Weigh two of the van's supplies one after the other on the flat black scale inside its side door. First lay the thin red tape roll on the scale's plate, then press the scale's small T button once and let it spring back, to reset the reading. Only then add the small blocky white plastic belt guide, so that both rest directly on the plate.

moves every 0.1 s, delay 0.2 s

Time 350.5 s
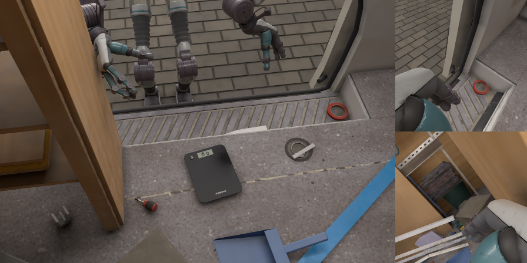C556 R457732456590537476471507405119t521486652i530630654m506630655e362808526 L570770508532576443450462422119t521513652i530370654m506370654e610668580

hold
L500496502499497502500t500497501i500503501m500504500
L500490506498492504500i500502501m500501500
L500484509496487507500t500488503i500508502m500504500
L499481511495484508500t500498500i500502500
L499479511495483509500t500495501i500502500m500503500
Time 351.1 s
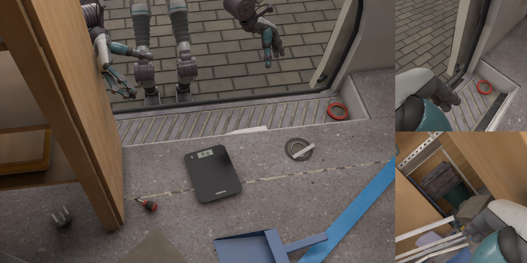C556 R457732456590537476471507405119t521486652i530630654m506630655e362808526 L570768510533576444457459419118t521511653i530373655m506372654e611668582

L499479511495484508500t500489502i500503500m500505500
L499479511494484508500t500503499i500494498m500501500
L499480511494483508500t500506499m500499500
L499480510494483509500
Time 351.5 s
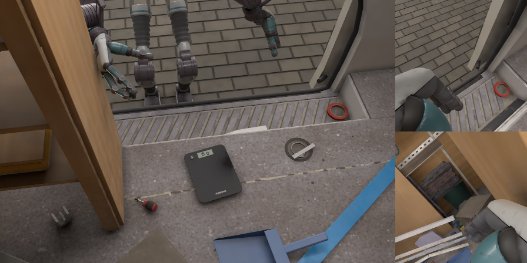C556 R457732456590537476471507405119t521486652i530630654m506630655e362809526 L570759514537576446482449416099t521501655i529385658m506377654e615670592

L498480510493484509500
L498481509493484509500
L498481509493484508500
L499481508493484508500
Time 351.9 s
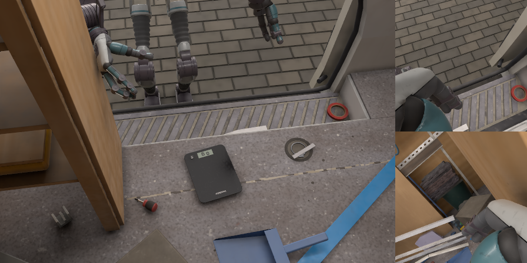C556 R457732456590537476471507405119t521486652i530630654m506630655e362809526 L569751519540575447509440421111t521509653i529380656m506375654e619675602

L498482508492484508500
L499483508492485509500
L498484507491485509500
L499485506491485509500
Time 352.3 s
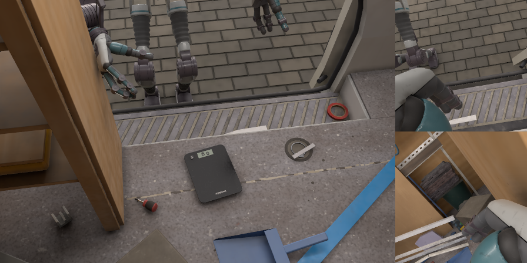C556 R457732456590537476471507405119t521486652i530630654m506630655e362809526 L569743522543574449533434432111t521509653i529380656m506375654e623681611

L499487505491485508500
L500489505492485509500
L500491504492486509500
L501494503491486509500
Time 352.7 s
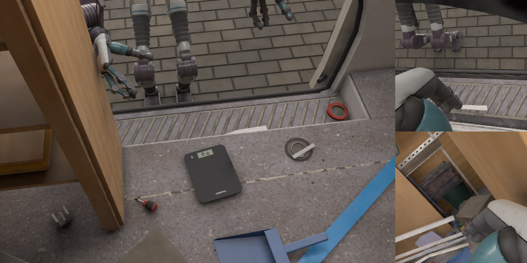C556 R457732456590537476471507405119t521486652i530630654m506630655e362809526 L568737525545573449554432451111t521509653i529380656m506375654e626691618

L503497502491485509500
L504501501491485510500
L506505500491485510500
L507510500491486510500
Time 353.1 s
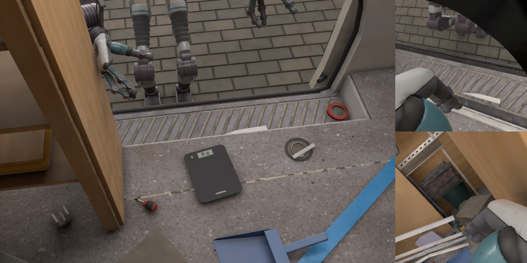C556 R457732456590537476471507405119t521486652i530630654m506630655e362809526 L569735526546573449571435472111t521509653i529380656m506375654e629705623

L509514500492486510500
L512518499492485510500
L515522498493485510500e492572503
L517526498493484509500e487573505
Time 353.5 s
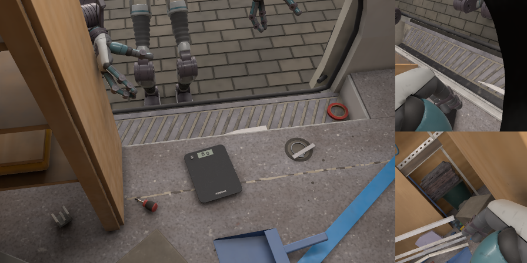C556 R457732456590537476471507405119t521486652i530630654m506630655e362808526 L572739526546573450583445496111t521509653i529380656m506375654e631730624

L519530498494484509500e482572508
L520533498494484509500
L522537498494484509500
L524539499495483508500
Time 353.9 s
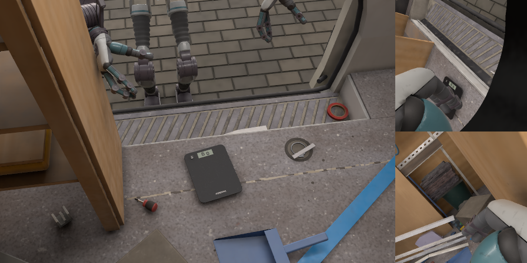C556 R457732456590537476471507405119t521486652i530630654m506630655e362808526 L580750526546575453588458520111t521509653i529380656m506375654e626761625

L526541499495483508500
L527542499496483507500
L528544500496482507500
L529544500496482507500
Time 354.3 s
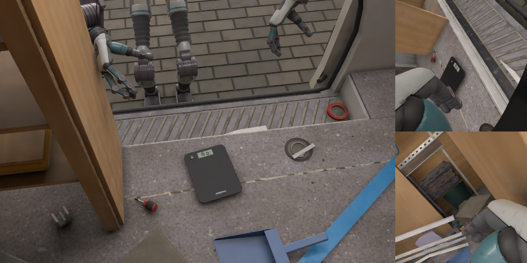C556 R457732456590537476471507405119t521486652i530630654m506630655e362808526 L590767525547578458586471543111t521509653i529380656m506375654e614787632

L530545500496482506500e461540522
L530546500496482505500e461536519
L530547500496482505500e461533518
L531547500496481504500e463529516
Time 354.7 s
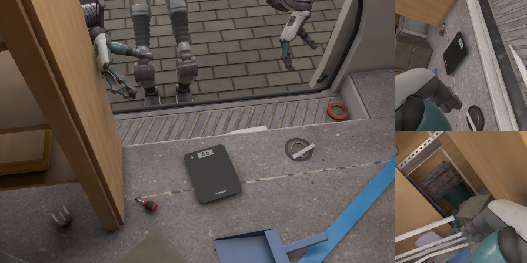C556 R457732456590537476471507405119t521486652i530630654m506630655e362808526 L602785526549581467574482565111t521509653i529380656m506375654e598805642

L532547501496481503500e463525513
L532546501496481503500e464524510
L532546501496481502500e464523506
L532547501497481502500e466522503
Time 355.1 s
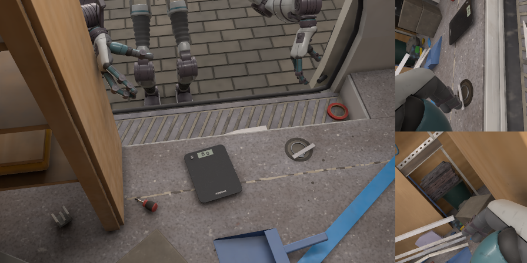C556 R457732456590537476471507405119t521486652i530630654m506630655e362809526 L615805527551583476555491583111t521509653i529380656m506375654e583817648

L532547501497481501500e466520499
L532547501497481500500e466520496
L532547502496481500500e466520492
L533546502496481499500e467520489
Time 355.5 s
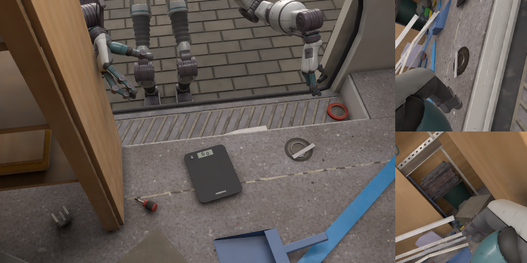C556 R457732456590537476471507405119t521486652i530630654m506630655e362808526 L628824528553584487531496595111t521509653i529380656m506375654e569826649

L533546502496481498500e468519485
L532544502497482497500e470517482
L530540501497483497500e472515479
L525534501497486497500e477512480
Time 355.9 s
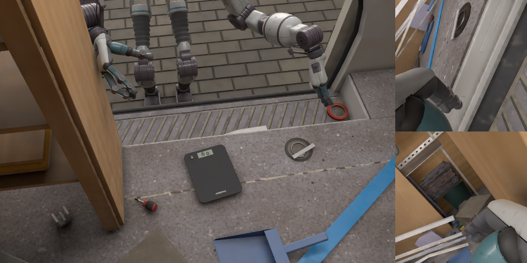C556 R457732456590537476471507405119t521486652i530630654m506630655e362809526 L641844530554584497504501600111t521509653i529380656m506375654e555834645

L520528501497488497500
L514518500498492497500
hold
L503500499
